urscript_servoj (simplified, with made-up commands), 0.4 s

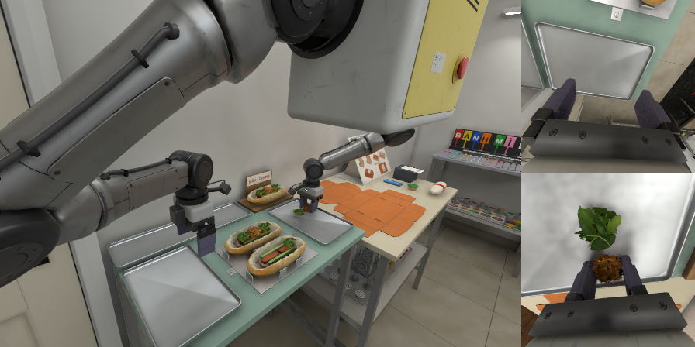R joints 19 50 -65 94 43 -61 -44, 342 -319 20, 0 0 -100, 100 1 0, 41. L joints 10 56 -57 131 36 -85 -26, 254 245 163, 0 -1 -100, -100 0 0, 94. Torso joints 606. Camera -201 462 514, 69 -63 -35, -66 -75 4
right: servoj([0.3264, 0.8738, -1.1371, 1.6409, 0.7464, -1.0680, -0.7729])
right: rq_move(142)
left: servoj([0.1697, 0.9689, -0.9874, 2.2819, 0.6360, -1.4872, -0.4508])
left: rq_move(1)
set_torso([0.606])

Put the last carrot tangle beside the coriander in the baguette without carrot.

right: rq_move(155)
